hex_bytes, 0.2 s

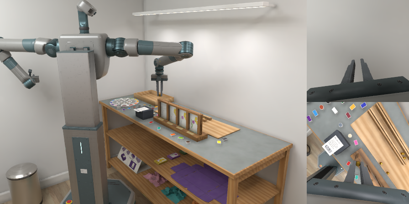R 40 553 1987, 0 100 0, 99 0 -16, 17. L -1056 416 2170, -36 -4 93, 93 1 36, 22. Base. Camera 774, -1 30 96, 100 2 0

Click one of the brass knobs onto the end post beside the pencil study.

800800808800800800FFF800800800800800800D48800800800
